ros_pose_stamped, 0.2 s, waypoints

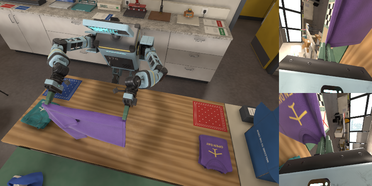R 813 -185 1166, 91 0 -42, 42 0 91, 4. L 809 261 1166, 91 0 -42, -42 0 -91, 4. Base. Camera 1240 407 1865, -66 -11 -74, -21 98 4
right_pose: {position: {x: 0.8126, y: -0.1847, z: 1.1657}, orientation: {x: 0.598, y: 0.594, z: 0.381, w: 0.380}}
right_gripper: {position: 0.0041}
left_pose: {position: {x: 0.8094, y: 0.2606, z: 1.1657}, orientation: {x: -0.596, y: 0.595, z: -0.382, w: 0.380}}
left_gripper: {position: 0.0038}
base: {forward: 0.0000, left: 0.0000, turn_left: 0.000}

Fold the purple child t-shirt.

right_pose: {position: {x: 0.7948, y: -0.1846, z: 1.1521}, orientation: {x: 0.604, y: 0.601, z: 0.370, w: 0.370}}
right_gripper: {position: 0.0060}
left_pose: {position: {x: 0.7915, y: 0.2607, z: 1.1521}, orientation: {x: -0.603, y: 0.601, z: -0.372, w: 0.370}}
left_gripper: {position: 0.0052}
base: {forward: 0.0001, left: -0.0002, turn_left: 0.000}
